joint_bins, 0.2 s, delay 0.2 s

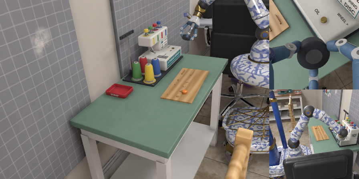R joints -2 23 -21 106 58 68 16, 537 53 889, 21 66 -72, 49 -71 -51, 46, tips 0 -31 145, 27 15 145, -28 15 145. Torso joints 381. Base. Camera -95 1638 1470, 50 -71 -50, -85 -53 -10

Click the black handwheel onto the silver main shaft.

148 163 143 95 152 157 131 57 128 128 128 128 128 128 128 128 128 128 128 128 128
